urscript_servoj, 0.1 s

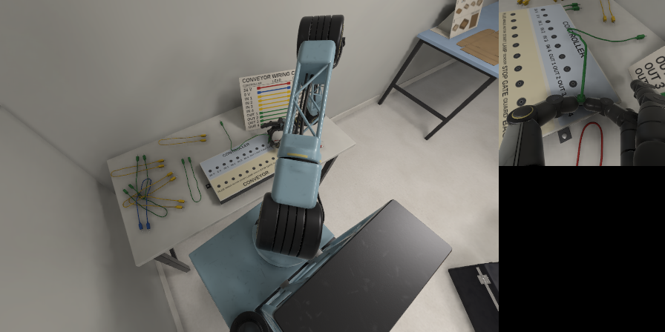R joints 49 63 -11 99 60 64 -74, 518 -371 57, 37 63 -68, 86 -51 -1, 6, tips 0 -17 156, 30 94 176, 0 12 159, -30 95 176. Torso joints 633. Base. Head -37 58. Camera -5 162 970, 43 -32 -85, -60 -80 0
servoj([0.8523, 1.1000, -0.1846, 1.7239, 1.0413, 1.1196, -1.2999])
rq_move(244)
set_thumb([0.000, -0.017, 0.156])
set_index([0.030, 0.094, 0.176])
set_middle([0.000, 0.012, 0.159])
set_ring([-0.030, 0.095, 0.176])
set_torso([0.633])
set_base([0.000, 0.000, 0.0000])
set_head([-0.6461, 1.0089])

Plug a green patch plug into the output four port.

servoj([0.8541, 1.1197, -0.1800, 1.7114, 1.0444, 1.1125, -1.3018])
rq_move(255)
set_thumb([0.000, -0.005, 0.150])
set_index([0.030, 0.094, 0.177])
set_middle([0.000, -0.009, 0.147])
set_base([0.000, 0.000, -0.0004])
